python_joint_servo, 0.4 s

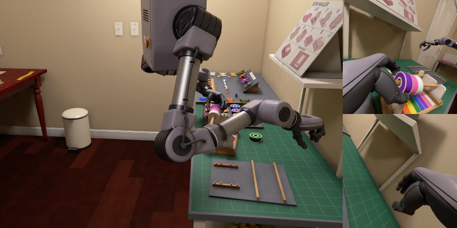R joints -27 27 134 13 -42 6, 410 -310 217, 42 0 -91, 88 25 41, 30, tips 15 24 124, 22 69 125, 5 69 126, -11 40 66, -27 38 59. L joints -18 45 98 120 -67 -40, 299 263 130, -32 -77 -55, -82 52 -25, 57, tips 14 -11 124, 24 -83 125, 5 -83 126, -12 -43 56, -28 -40 51. Torso joints 521. Base. Camera -234 -1056 670, 20 90 -38, 98 -22 0
right.servo_j([-0.473, 0.477, 2.341, 0.226, -0.739, 0.109])
right.gripper.move(0.030)
right.move_thumb(0.015, 0.024, 0.124)
right.move_index(0.022, 0.069, 0.125)
right.move_middle(0.005, 0.069, 0.126)
right.move_ring(-0.011, 0.040, 0.066)
right.move_little(-0.027, 0.038, 0.059)
left.servo_j([-0.308, 0.790, 1.716, 2.094, -1.176, -0.694])
left.gripper.move(0.057)
left.move_thumb(0.014, -0.011, 0.124)
left.move_index(0.024, -0.083, 0.125)
left.move_middle(0.005, -0.083, 0.126)
left.move_ring(-0.012, -0.043, 0.056)
left.move_little(-0.028, -0.040, 0.051)
torso.move(0.521)
base.move(0.000, 0.000, 0.000)

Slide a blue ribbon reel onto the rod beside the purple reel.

right.servo_j([-0.474, 0.479, 2.341, 0.225, -0.738, 0.111])
right.move_thumb(0.015, 0.024, 0.125)
right.move_index(0.023, 0.069, 0.125)
right.move_ring(-0.012, 0.040, 0.065)
left.servo_j([-0.203, 0.873, 1.595, 2.086, -1.231, -0.774])
left.gripper.move(0.073)
left.move_thumb(0.015, -0.003, 0.124)
left.move_index(0.025, -0.090, 0.125)
left.move_middle(0.005, -0.091, 0.126)
left.move_ring(-0.012, -0.041, 0.063)
left.move_little(-0.028, -0.039, 0.057)
